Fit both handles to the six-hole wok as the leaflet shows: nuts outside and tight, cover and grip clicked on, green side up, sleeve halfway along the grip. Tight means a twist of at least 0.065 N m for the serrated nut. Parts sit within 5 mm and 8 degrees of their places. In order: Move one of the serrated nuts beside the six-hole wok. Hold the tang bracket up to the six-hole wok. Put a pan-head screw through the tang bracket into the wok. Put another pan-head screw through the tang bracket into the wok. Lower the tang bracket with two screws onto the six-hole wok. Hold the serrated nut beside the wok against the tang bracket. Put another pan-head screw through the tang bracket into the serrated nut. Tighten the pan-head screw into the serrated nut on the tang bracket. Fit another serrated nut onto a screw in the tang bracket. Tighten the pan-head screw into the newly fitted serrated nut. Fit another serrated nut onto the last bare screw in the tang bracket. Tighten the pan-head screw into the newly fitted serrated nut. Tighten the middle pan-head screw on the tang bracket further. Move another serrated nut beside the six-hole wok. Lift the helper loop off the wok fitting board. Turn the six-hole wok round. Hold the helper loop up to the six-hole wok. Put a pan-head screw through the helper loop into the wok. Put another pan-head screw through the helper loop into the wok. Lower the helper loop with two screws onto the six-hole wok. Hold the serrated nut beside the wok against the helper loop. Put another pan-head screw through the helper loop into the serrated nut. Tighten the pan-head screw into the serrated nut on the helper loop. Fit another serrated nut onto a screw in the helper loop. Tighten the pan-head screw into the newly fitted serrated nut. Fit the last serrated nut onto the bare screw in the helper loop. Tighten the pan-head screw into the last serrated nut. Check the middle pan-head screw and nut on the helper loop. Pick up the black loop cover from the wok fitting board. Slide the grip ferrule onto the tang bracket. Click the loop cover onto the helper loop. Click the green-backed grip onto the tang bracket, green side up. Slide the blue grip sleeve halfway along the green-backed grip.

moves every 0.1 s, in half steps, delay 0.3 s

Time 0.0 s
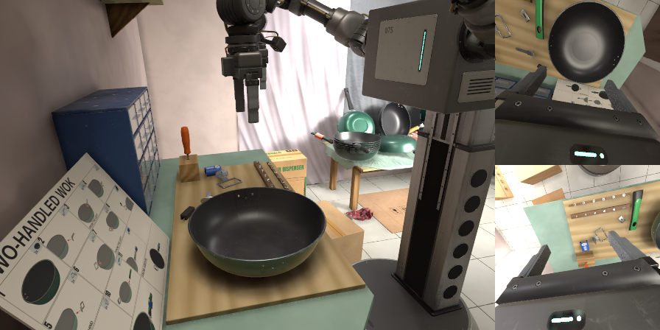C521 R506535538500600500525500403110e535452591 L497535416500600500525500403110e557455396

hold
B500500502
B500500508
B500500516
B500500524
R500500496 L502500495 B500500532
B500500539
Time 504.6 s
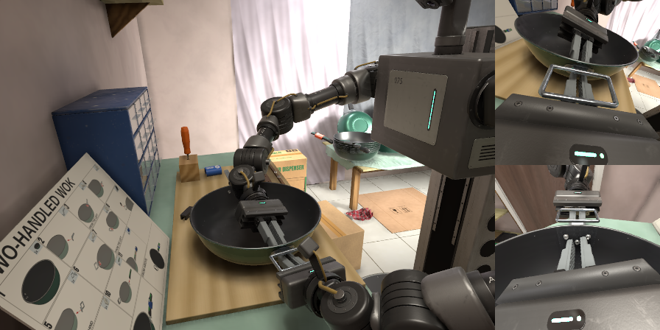C521 R513599384535531412416469456013e520554500 L514602381465524590593500536007e597548310

R500498500458464599500
R502502499465470582500
R503502497482484546500
R502502495
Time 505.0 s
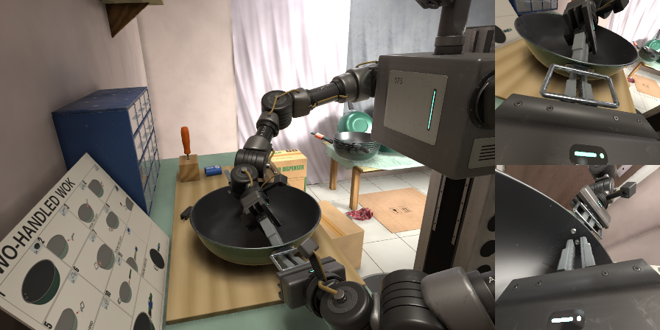C521 R513599384535532412471414458013e520549497 L514602381465524590593500536007e597548310

hold
R501500497499500498500
hold
R501500497500500500487
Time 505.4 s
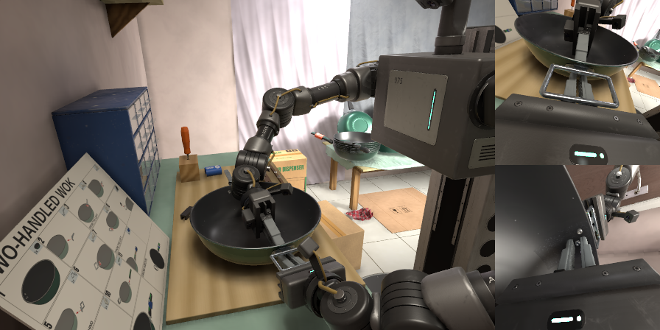C521 R513600383535532412502406467013e520547495 L514602381465524590593500536007e597548310

hold
hold
hold
R502500499507506481500
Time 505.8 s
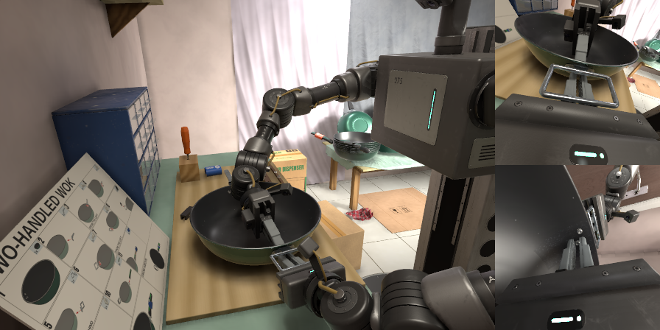C521 R513600383535532412502406467008e520547495 L514602381465524590593500536007e597548310

R502500499522520443500
R502500499535532413500
R502500499541536402500
R502500499540536400500
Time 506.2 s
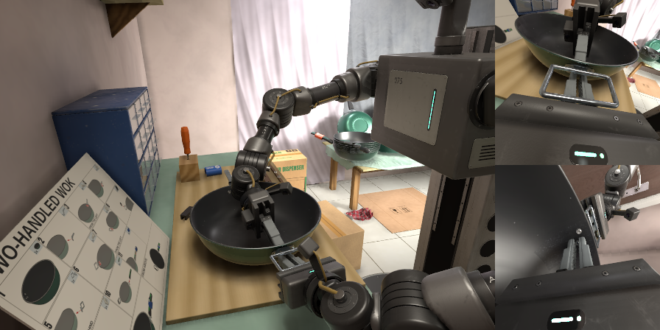C521 R513600383535532412493407464008e520547495 L514602380465524590593500536007e597548310

R502500499540536400500
R500500500540536400500
R500500500542536399500
R500500500540536400500
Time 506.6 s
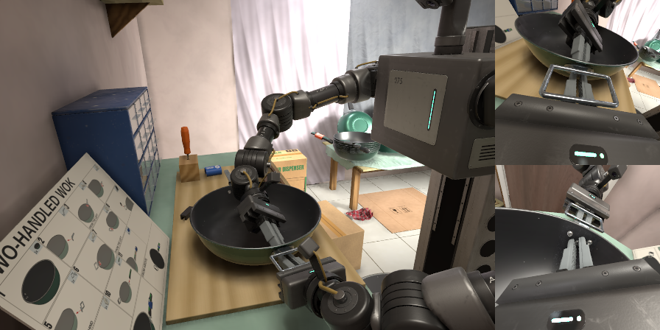C521 R513600383535532412429447453008e520551498 L514602380465524590593500536007e597548310

R499500498541538402500
R499500498542538399500
R499500498542536399500
R499500498541536402500
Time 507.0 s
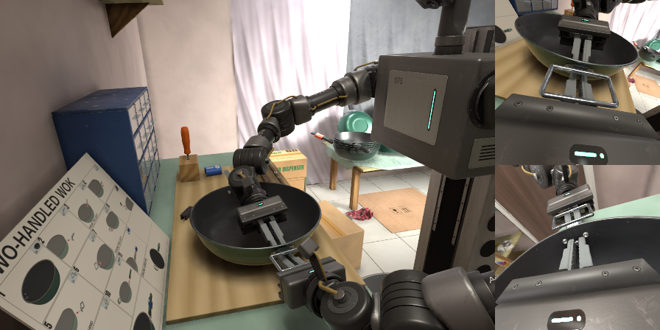C521 R513600383535531412407520470008e521556499 L514602381465524590593500536007e597548310

R499500498541536402500
R499500498541538402500
R499500498541536402500
R499500498535530418500
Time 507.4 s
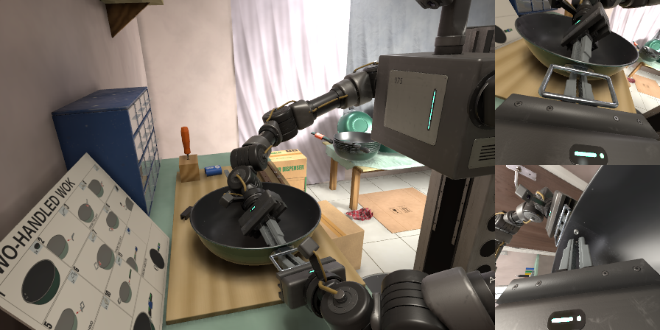C521 R513600383535532412434575501008e523561499 L514602380465524590593500536007e597548310

R499502498518518454500
hold
hold
R500502500501500502510
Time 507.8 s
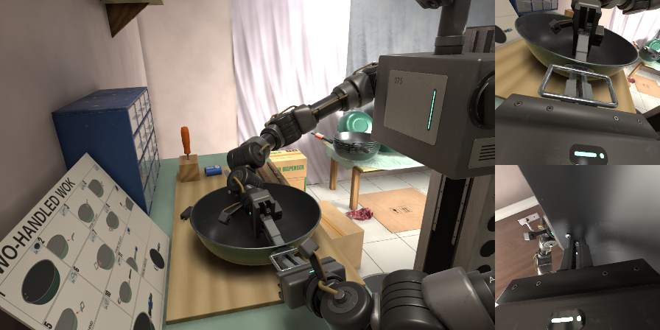C521 R513600383535532412502594535008e525565497 L514602381465524590593500536007e597548310

R500502500501500502505
hold
R500504500
hold
